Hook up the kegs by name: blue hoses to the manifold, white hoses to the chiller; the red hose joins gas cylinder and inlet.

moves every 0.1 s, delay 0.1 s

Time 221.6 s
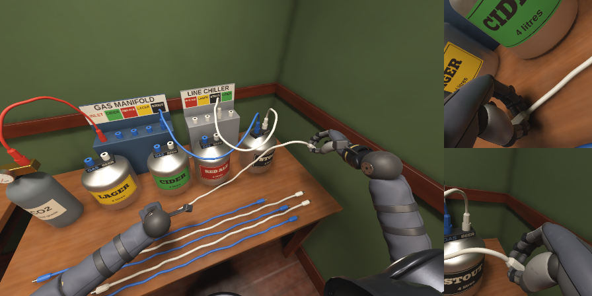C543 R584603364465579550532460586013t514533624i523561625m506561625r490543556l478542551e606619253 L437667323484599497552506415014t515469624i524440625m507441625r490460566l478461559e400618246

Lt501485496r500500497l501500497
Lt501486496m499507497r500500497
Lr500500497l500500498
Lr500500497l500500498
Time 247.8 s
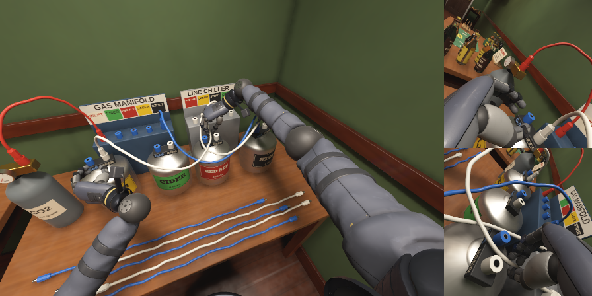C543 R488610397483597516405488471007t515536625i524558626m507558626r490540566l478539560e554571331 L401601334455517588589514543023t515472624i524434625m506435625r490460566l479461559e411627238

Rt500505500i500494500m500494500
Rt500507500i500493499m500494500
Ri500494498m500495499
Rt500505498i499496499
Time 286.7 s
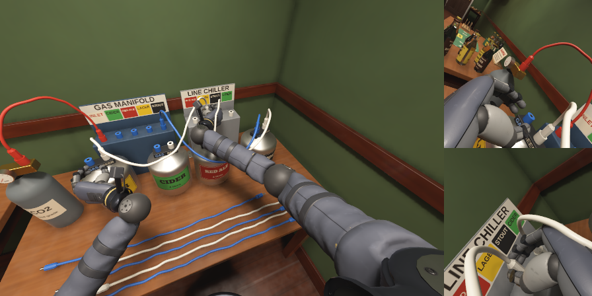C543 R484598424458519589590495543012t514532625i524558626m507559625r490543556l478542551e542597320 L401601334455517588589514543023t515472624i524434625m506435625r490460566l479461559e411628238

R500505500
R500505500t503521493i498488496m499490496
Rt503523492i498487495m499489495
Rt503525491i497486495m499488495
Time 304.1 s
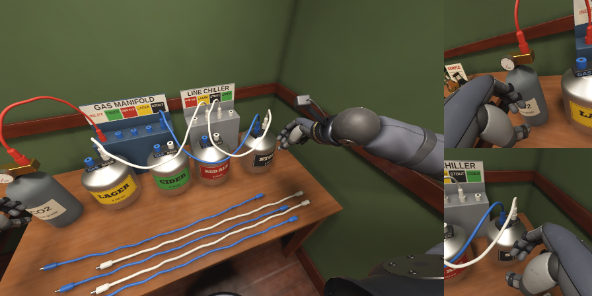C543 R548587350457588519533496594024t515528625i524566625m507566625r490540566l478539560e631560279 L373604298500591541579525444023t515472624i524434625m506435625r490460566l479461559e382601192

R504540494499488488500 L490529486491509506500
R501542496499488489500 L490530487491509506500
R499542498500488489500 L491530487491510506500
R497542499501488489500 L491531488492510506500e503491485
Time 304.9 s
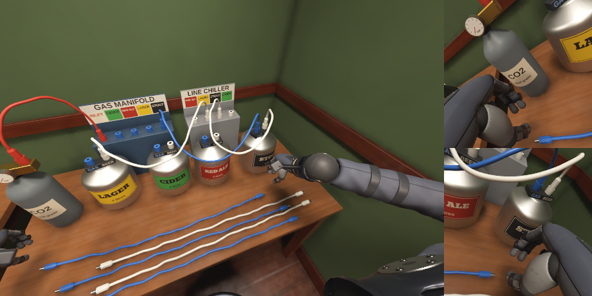C543 R549624346485599508494491599024t515528625i524566625m507566625r490540566l478539560e629573279 L365630286491598517554519418023t515472624i524434625m506435625r490460566l479461559e387596178

R491542503501488489500 L493531493492510507500
R490540503502488489500 L494531494492510507500
R491537503502488490500 L494530496492510507500
R493531503501489491500 L496525497493509506500
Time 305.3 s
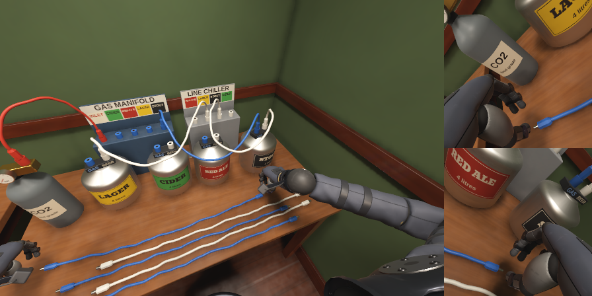C543 R545645348502600508472493596024t515528625i524566625m507566625r490540566l478539560e623589281 L361646282481598506537512408023t515472624i524434625m506435625r490460566l479461559e385593177

R495523502501491492500 L498519498495508505500
R498514500501494494500 L499514499497505503500
R500507500501496497500 L500509500
R500503500501498499500 L500504500
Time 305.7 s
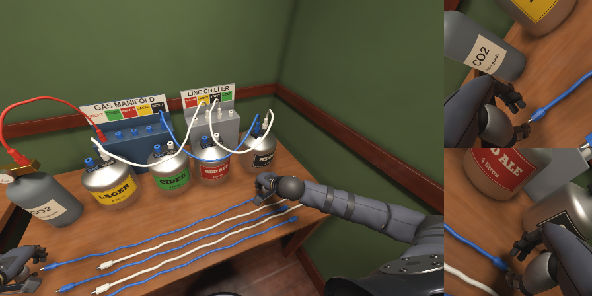C543 R544654348512599510460495591024t515528625i524566625m507566625r490540566l478539560e619595282 L359654281475597501527508404023t515472624i524434625m506435625r490460566l479461559e383591179

L500501500500500500500
hold
hold
hold
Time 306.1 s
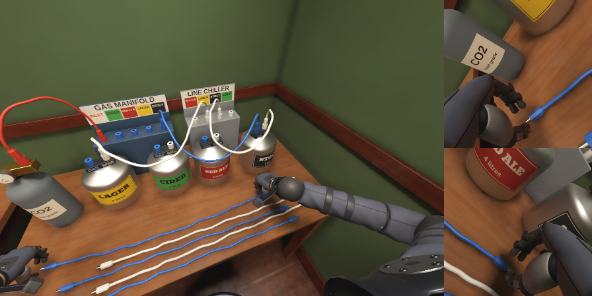C543 R544654348512599511459495591024t515528625i524566625m507566625r490540566l478539560e619595282 L359655281475597501526508404023t515472624i524434625m506435625r490460566l479461559e383592179

hold
R499504503 L500504504500501500500
R497510506 L500509508
R495517508 L499516509500502500500
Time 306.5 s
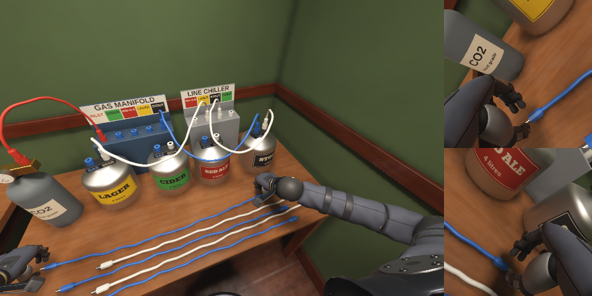C543 R544655349512599511459495591024t515528625i524566625m507566625r490540566l478539560e618596282 L359656282475597501526508404023t515472624i524434625m506435625r490460566l479461559e383592180

R496522508 L500521509500502500500
R497520505 L500519506500502500500
R499515502 L500514502
R500511500 L500511500
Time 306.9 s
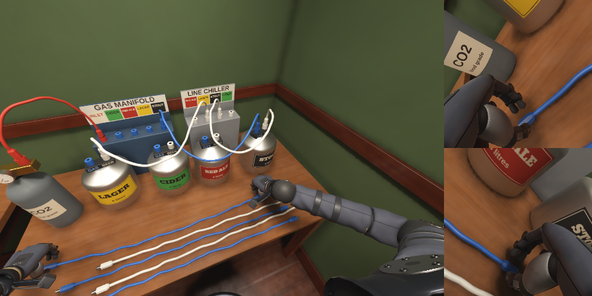C543 R542664352512599511459495591024t515528625i524566625m507566625r490540566l478539560e614601283 L359664286475597502523508403023t515472624i524434625m506435625r490460566l479461559e383596184

R500509499 L500509500
R500506500 L500507500
R500504500 L500504500
R500502500 L500502500
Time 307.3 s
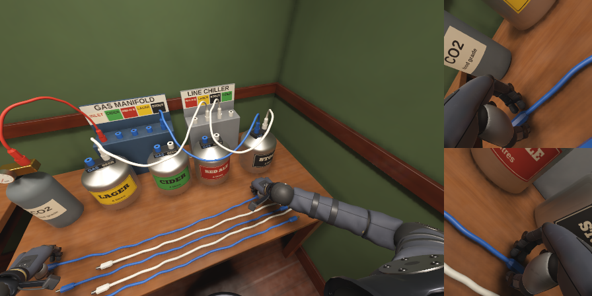C543 R542667352512599511459495591024t515528625i524566625m507566625r490540566l478539560e613603282 L359668286475597502523508403023t515472624i524434625m506435625r490460566l479461559e384599185

hold
hold
Rt500506500i500495500m500495500 Lt500495500i500504500m500504500
hold
Rt500506500i500495500m500495500 Li500504500m500504500
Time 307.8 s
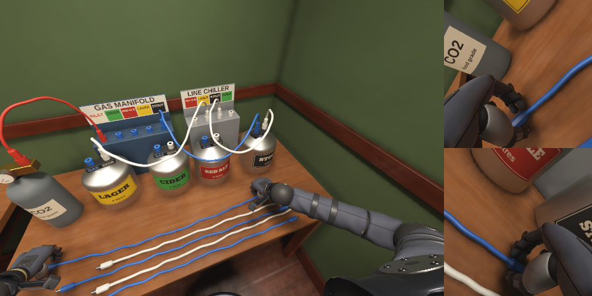C543 R542668352512599511459495591021t515529625i524565625m507565625r490540566l478539560e613604282 L359668286475597502523508403022t515472624i524435625m506436625r490460566l479461559e384599185

Rt500501500i500494500m500495500 Lt501495500i500504500m500504500
Rt501508498i499497499m500497499l500500499 Lt501500500i500504500m500504500
Rt502516495i498494498m499494497r500500497l500500497 Lt501496499i500501500m500501500
Rt503523491i498492496m499492495l501500497 Lt502488496i499503498m500503498r500500498l500500499
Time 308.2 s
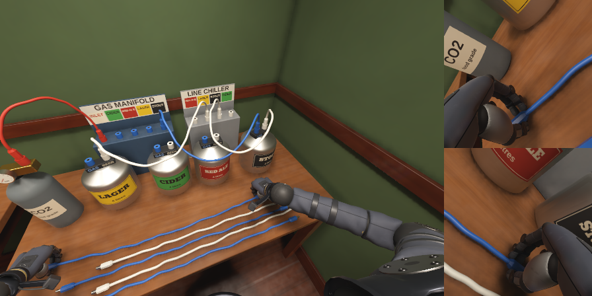C543 R542668352512599511459495591014t515531625i524560626m507560626r490540566l478540559e613604282 L359668286475597502523508403015t514469625i524440626m506440625r490460566l479461559e384599185

Rt502521492r500500497 Lt503480493i499506497m499506496r500500497l500500497
Rt501518494i499490497m500492497r500500497l501501498 Lt503479493i498509497m499508496r500500497
Rt501513496i499491498m500493498l501500498 Lt502481493m499509496r500500497l501500497
Rr500500497l500500498 Lt502484495i499508497m500508497r500500497
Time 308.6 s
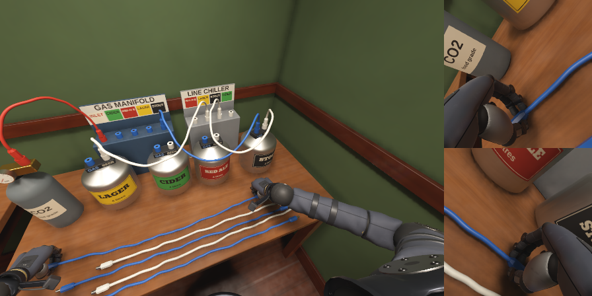C543 R542668352512599511459495591012t515534624i524561625m506561625r490540562l479540556e613604282 L359668286475597502523508403012t515466624i524439625m506440625r490460564l479461557e384599185

Rt501514496r500500497l500500498 Lt501486496i499508498m500507498r500500497l501499498
Ri498492497l500500498 Lt501487496i499507498m500506498r500500497l500500498
Lt502485495i499508497m500507497l500500498
Rr500501498l500501498 Lt502483494i499509497m500508496r500499497l500500498
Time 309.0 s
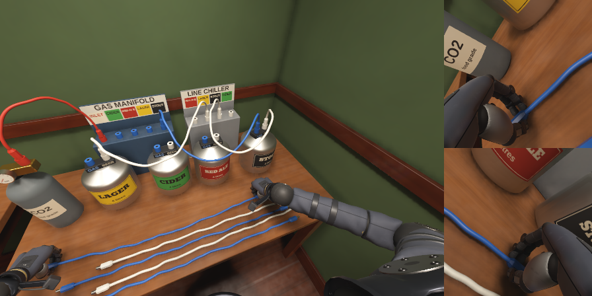C543 R542668352512599511459495591013t515533624i525561626m506561625r490540559l479540554e613604282 L359668286475597502523508403012t515467624i524439625m506440625r490460560l479460554e384599185

R500497500t501517495m499493497 L500499500500499499500t502480493i498510497m500510496l500499498
R500492500t501517494i498491497 L501496500501497498500t502478492i498511496
R499484500501501500500r499502499l500501499 L502490501503494496500t502482494i498509497m499509497r500499499l500499499e501499496
R498477500504503502500m500492496 L503484501505491493500t501485495i499507497m499507497l500499499
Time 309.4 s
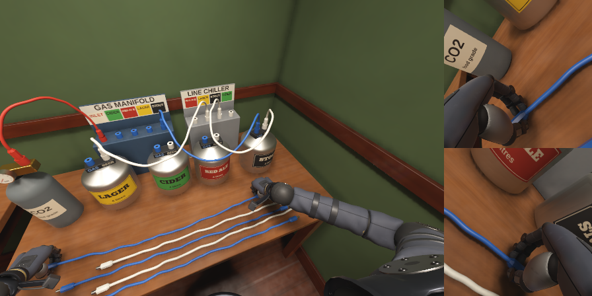C543 R542667352512599511459495591012t515533625i524561625m506561625r490541557l478541552e614603282 L359667286476597502524508403012t515467624i524440625m507440625r490459557l479460552e385599185

R497474499507505504500e506494497 L504478502507489492500r499499499
R497475497509507505500 L505475503508487491500r499499499
R497477496510508506500 L504473504508487491500r500499499
R496478496511508507500t501518494m500492497r500501500 L505473505508487491500
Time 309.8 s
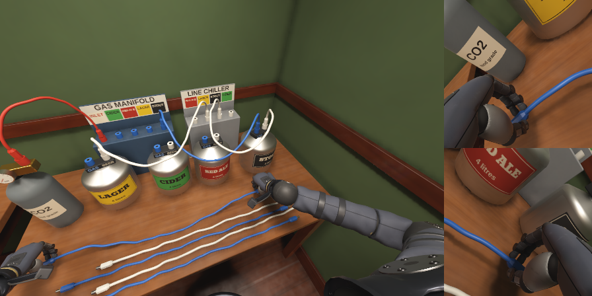C543 R541656352508598520466484593012t515533624i524561625m506560625r490542556l478542551e616601281 L361658287487599509542513410012t514467624i524440625m506440625r490458556l478458551e387600182

R494477496511508507500 L505472505508487491500
R493477495511508507500 L505471506509487492500
R491477494511508508500t501517495m499492497 L505471506509487492500
R490478494510508508500t502518494 L505471507509487492500
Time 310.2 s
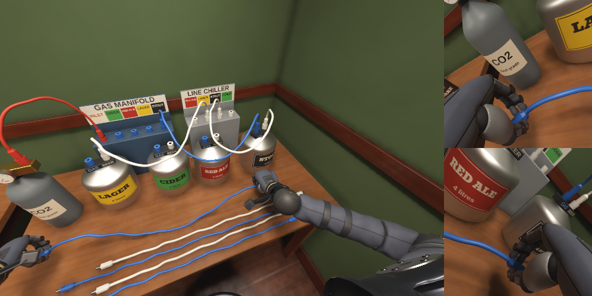C543 R538645351501594535480466592012t514533624i524561625m507561625r490543556l478542551e616604275 L364646290497598520560517422012t514467624i524440625m506440625r490457556l478458551e392605181

R491477494510508508500t501517495 L505470508510488492500
R490477494510508508500e489516493 L506471508510488493500
R489477494509509508500e487518494 L507471508511488493500
R488476494509508509500 L507471509511488493500
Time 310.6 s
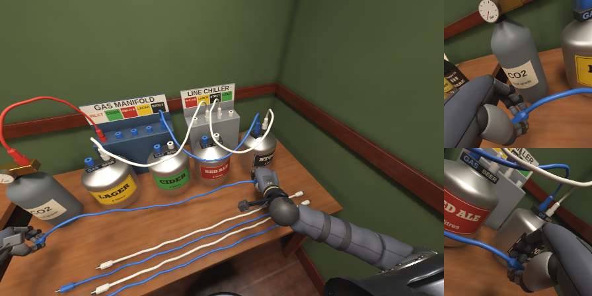C543 R534636349495588548495452588012t514533625i524561625m506561625r490543556l478542551e612611271 L366634293503595532574520436012t514467624i524440625m506440625r490457556l478458551e397612184

R487476494509508509500 L507471510511488493500
R487476494509508510500 L508471511511488494500e507514519
R486475494508507510500 L508471512512488494500e507514521
R486475495508507510500 L508472512512488494500
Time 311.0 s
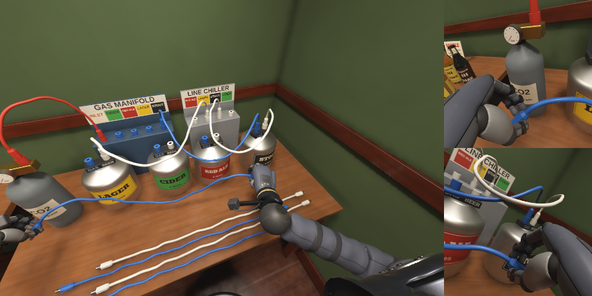C543 R528624346490578562515440579012t514533625i524560625m506561625r490543556l478542551e603619268 L370620298505586551588520457012t514467624i524440625m506440625r490457556l478458551e401618191

R485474496508507511500 L509473513512488495500
R484473497507507511500e468517503 L510473514512488495500
R483473498507507511500e466515506 L510473515513489495500
R483473500507506512500e465513506 L509474517513489496500
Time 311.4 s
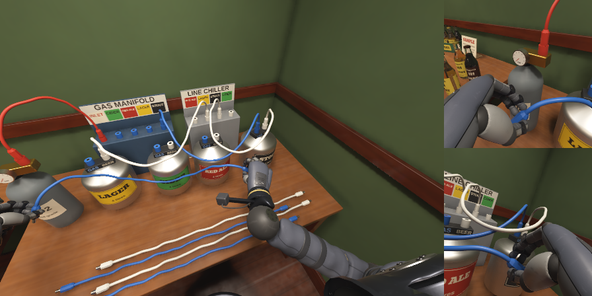C543 R521612345485569571533436569012t514533625i524560625m506561625r490543556l478542551e590627268 L374607305501575566596519478012t514467624i524440625m506440625r490457556l478458551e405625203

R483473501506505512500e464512507 L510475517513489497500
R483472502506505512500e462510509 L511476518513489497500
R483472503505505513500e461507511 L511477520513488497500
R482472505505504513500e461503512 L511478521513488497500
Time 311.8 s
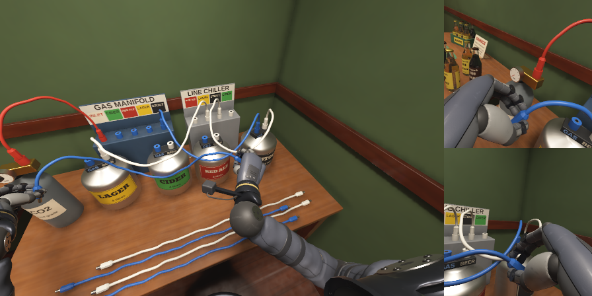C543 R514601345481560578548437560012t514533625i524560625m506561625r490543556l478542551e574633271 L377596312493562578599517495012t514467624i524440625m506440625r490457556l478458551e411630219

R481473507504504514500e465498519 L512479522514489497500
R480474509504503514500e470493528 L512480524514489498500
R481475511504503514500e470492525 L512480526513489499500e515497536
R480477514503502514500e467493518 L513482528513489499500i498507498m499508496e502492532
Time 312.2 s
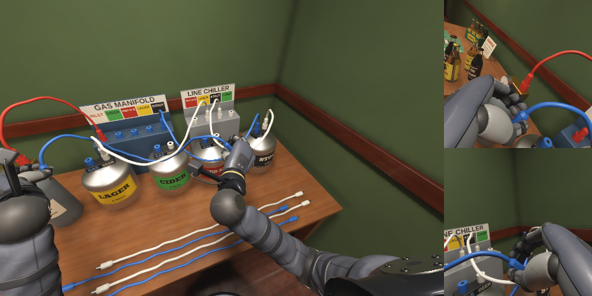C543 R505587348474548584566446552012t514533625i524560625m506561625r490543556l478542551e559632279 L382585323479544587598510518012t514467624i524440625m506440625r490457556l478458551e420632236

R479480517502501514500e467492514 L513483531513490499500e493487531
R479484520502501514500e473491514 L513483535511492499500e497485535
R480489524502500515500e484487520 L514484540507495499500e495480537
R482495527502499515500e492487521 L516487544e490475537
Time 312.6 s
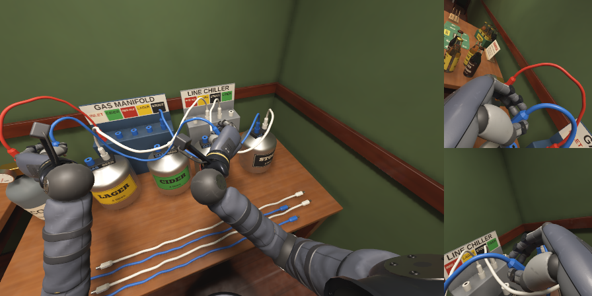C543 R496578356467539586578459548012t514533625i524560625m506561625r490543556l478542551e545629287 L387577337466528590594504534012t514467624i523440625m506440625r490457556l478458551e420627251

R485501529501499514500t502518493e500487521 L514491546e491475535
R486507529501499514500t503520493i499490497m500491496e506487522 L513495548e495475532
R490511529501498515500t503522491i498489496m500489495e513488520 L512501548t502484495i499508497m500508496e496475529
R496514529500498515500t503523491i498488496e512493511 L510507548t502482494i499509497m500509496e496475526
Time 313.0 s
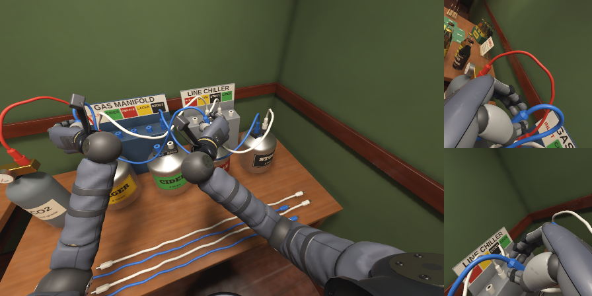C543 R488577366460530586584474548012t514533624i524560625m506561625r490543556l478542551e544623296 L393573354464526590593503536012t514467624i523440625m506440625r490457556l478458551e416616267

R504516528500498514500e511500502 L509513546t502480493i498510497m500510496e502479522
R510519525500498512500e515504496 L506520543t503479492i498511496m500511495e511486519
R516520521500498508500 L505525536e514492514
R519518517 L503527527t503477491m500510496e511496509
